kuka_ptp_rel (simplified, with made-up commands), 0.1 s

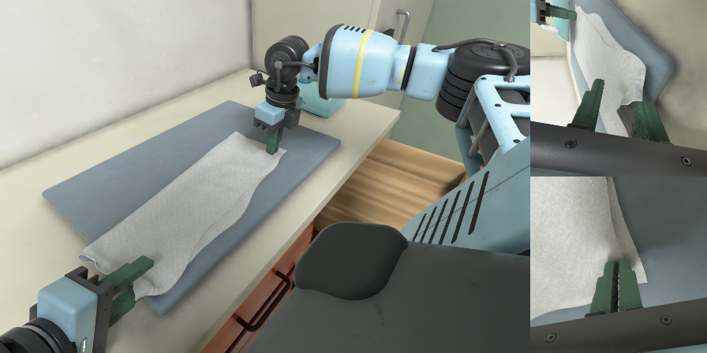R joints -41 104 68 90 -84 80 12, 501 -519 925, 12 4 -99, 1 -100 -4, 4. L joints 97 24 -84 118 -139 37 -64, 439 -128 942, 27 -86 -42, 0 44 -90, 34. Torso joints 387. Head -52 40. Camera 173 -67 1300, 47 -61 -64, -79 -61 0

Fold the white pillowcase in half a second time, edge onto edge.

R: GRIP(7.2)
L: PTP_REL {A1 -0.36, A2 0.26, A3 -0.04, A4 0.19, A5 -0.31, A6 -0.11, A7 -0.05}
L: GRIP(22.5)
